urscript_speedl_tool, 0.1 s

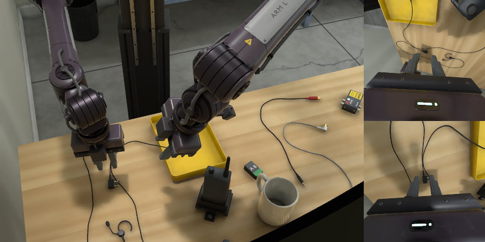R -170 807 576, 7 100 6, 99 -8 12, 24. L -29 694 542, -38 90 20, 22 30 -93, 33. Base. Camera 1668, 1 75 66, 100 -2 0

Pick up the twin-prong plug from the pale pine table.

speedl(in_tool([-0.006, -0.009, 0.097, -0.08, 0.03, -0.09]), a=5) # right
rq_move(222) # right
speedl(in_tool([0.000, 0.000, 0.000, 0.00, 0.00, 0.00]), a=5) # left
rq_move(178) # left
set_base([0.000, 0.000, 0.00])
